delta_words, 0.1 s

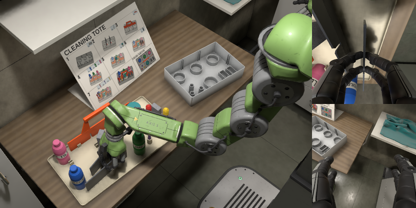R 572 945 1200, -64 67 39, 36 -18 91, 126, tips 18 -74 147, 18 74 147, -18 74 147, -18 -74 147. L -174 1136 581, -18 97 -18, 73 0 -69, 0, tips 18 7 147, 18 -8 147, -18 -7 146, -18 7 146. Base. Camera 1204, 0 80 60, 100 1 0

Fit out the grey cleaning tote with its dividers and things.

R right 0i500500500m500500500 L up 24 away 4 ccw 1t500490496i500515493m500512494r500488494 B500500500
